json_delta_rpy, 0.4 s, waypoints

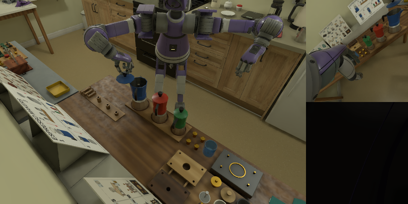R 461 -254 266, 0 -1 -100, -51 86 -1, 16, tips 16 30 124, 23 60 125, 5 61 125, -10 43 55. L 459 340 304, 0 0 -100, -77 64 0, 34, tips 15 -22 124, 24 -71 125, 6 -72 126, -10 -40 66. Base. Camera 1257 -23 832, -71 -7 -70, -10 100 0

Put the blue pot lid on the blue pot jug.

{"right": {"position": {"x": -17.6, "y": 50.1, "z": 5.7}, "rotation": {"roll": 0.2, "pitch": 0.4, "yaw": 39.5}, "grip": 0.01, "thumb": {"thumb_x": 1.3, "thumb_y": 19.0, "thumb_z": -6.0}, "index": {"index_x": -1.9, "index_y": -10.3, "index_z": -4.1}, "middle": {"middle_x": -0.1, "middle_y": -8.8, "middle_z": -3.7}, "ring": {"ring_x": 0.0, "ring_y": -0.9, "ring_z": 0.9}}, "left": {"position": {"x": 0.0, "y": 0.1, "z": 0.6}, "rotation": {"roll": -0.1, "pitch": 0.0, "yaw": 0.0}, "thumb": {"thumb_x": 0.3, "thumb_y": 0.8, "thumb_z": 0.0}, "index": {"index_x": 0.0, "index_y": 0.4, "index_z": 0.0}, "ring": {"ring_x": 0.0, "ring_y": 0.3, "ring_z": -0.8}}, "base": {"forward": 0.3, "left": -0.2, "turn_left": 0.0}}
